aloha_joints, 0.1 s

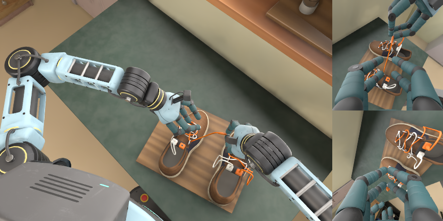R joints 127 67 -122 136 -90 58 49, 414 -155 289, 34 30 -89, -87 -27 -41, 0, tips 19 -7 131, 19 7 131, -19 8 131, -19 -9 131. L joints 83 45 -81 127 -94 53 -73, 389 -31 303, 14 -67 -73, -92 -37 17, 16, tips 19 16 131, 19 -16 131, -19 -16 131, -19 16 131. Torso joints 777. Base. Camera 149 -127 1025, 31 23 -92, 48 -88 -6
[1.441, 0.793, -1.412, 2.216, -1.643, 0.929, -1.271, 0.15, 0.019, 0.016, 0.131, 0.019, -0.016, 0.131, -0.019, -0.016, 0.131, -0.019, 0.016, 0.131, 2.212, 1.178, -2.122, 2.377, -1.579, 1.016, 0.854, 0.00, 0.019, -0.007, 0.131, 0.019, 0.007, 0.131, -0.019, 0.008, 0.131, -0.019, -0.009, 0.131, 0.777, 0.000, 0.000, 0.000]

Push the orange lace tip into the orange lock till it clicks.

[1.458, 0.695, -1.426, 2.251, -1.835, 0.918, -0.994, 0.14, 0.019, 0.016, 0.131, 0.019, -0.016, 0.131, -0.019, -0.017, 0.131, -0.019, 0.016, 0.131, 2.213, 1.226, -2.124, 2.404, -1.616, 0.987, 0.846, 0.00, 0.019, -0.005, 0.130, 0.019, 0.005, 0.129, -0.019, 0.005, 0.129, -0.019, -0.006, 0.129, 0.777, 0.000, 0.000, 0.000]
